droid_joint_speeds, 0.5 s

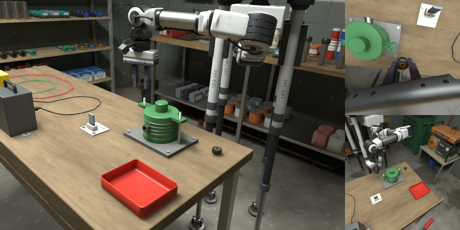R joints -12 109 84 108 70 90 -97, 572 -322 158, 0 0 -100, 1 -100 0, 29. Torso joints 620. Base. Camera 1417 101 455, -86 -31 -40, -36 93 5

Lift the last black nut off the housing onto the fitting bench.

[0.28, -0.31, 0.22, 0.11, 0.36, -0.12, 1.39, 0.83, 0.000, 0.000, 0.000, 0.000]
